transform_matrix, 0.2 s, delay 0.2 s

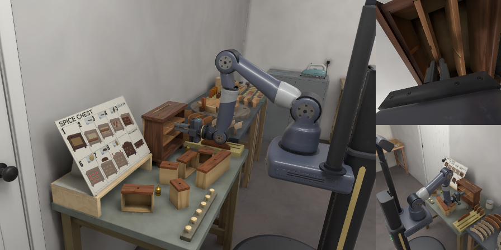R 618 -26 170, 100 -2 0, 0 0 -100, 10. Base. Camera 106 1233 685, 32 -88 -35, -93 -36 5
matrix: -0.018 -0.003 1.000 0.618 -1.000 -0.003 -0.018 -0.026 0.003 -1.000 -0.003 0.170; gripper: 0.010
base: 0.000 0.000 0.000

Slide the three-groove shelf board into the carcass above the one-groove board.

matrix: -0.018 0.001 1.000 0.626 -1.000 -0.003 -0.018 -0.026 0.003 -1.000 0.001 0.170; gripper: 0.000
